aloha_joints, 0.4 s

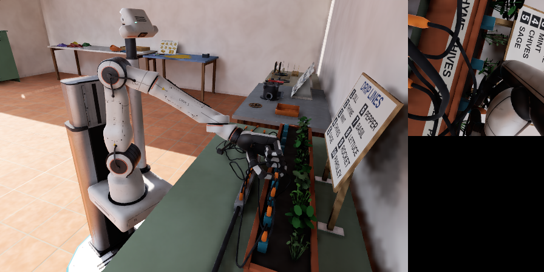R joints -39 -5 125 -115 31 39, 619 252 944, 79 -43 -44, 49 87 2, 0, tips 24 52 155, 26 82 157, 9 65 89, -14 61 79, -31 60 72. Torso joints 306. Base. Camera 882 -432 1420, -60 68 -43, 74 67 3
[-0.676, -0.083, 2.185, -2.006, 0.547, 0.673, 0.00, 0.024, 0.052, 0.155, 0.026, 0.082, 0.157, 0.009, 0.065, 0.089, -0.014, 0.061, 0.079, -0.031, 0.060, 0.072, 0.306, 0.000, 0.000, 0.000]

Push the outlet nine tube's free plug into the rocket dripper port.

[-0.675, -0.083, 2.185, -2.008, 0.546, 0.675, 0.21, 0.023, 0.029, 0.157, 0.023, 0.100, 0.157, 0.009, 0.063, 0.099, -0.014, 0.058, 0.087, -0.030, 0.056, 0.079, 0.306, 0.000, 0.000, 0.000]
